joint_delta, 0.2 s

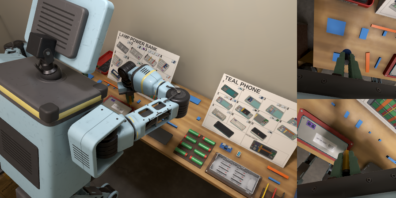R joints 101 20 -93 104 79 -86 37, 424 -34 97, 0 1 -100, 74 -67 -1, 13. L joints 77 61 -65 113 74 -91 48, 434 318 88, 0 0 -100, -1 -100 0, 10. Torso joints 453. Base. Camera -218 -632 1075, 54 40 -75, 59 -81 -1

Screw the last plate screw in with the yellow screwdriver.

R485499513501488484791487 L500500500500500500500491 B500500500
